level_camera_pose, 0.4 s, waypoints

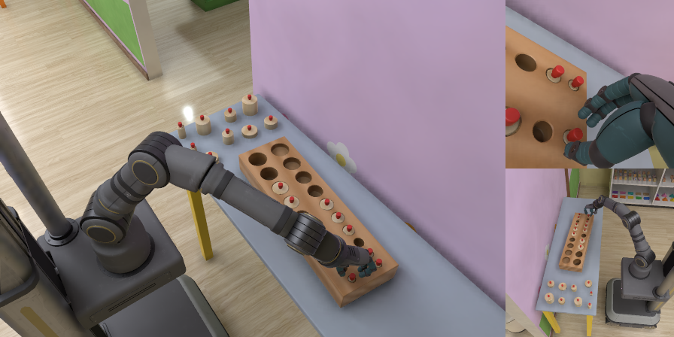R 184 848 465, 5 100 2, 100 -5 4, 27, tips 13 19 105, 19 60 106, 6 59 105. Base. Camera 939, -3 74 68, 100 4 0
R546712366505600502600495504027t500500500i500500500m500500500 B500500500

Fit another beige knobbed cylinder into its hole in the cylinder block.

R521710398500600501595500531032t500498500i500502500m500502500
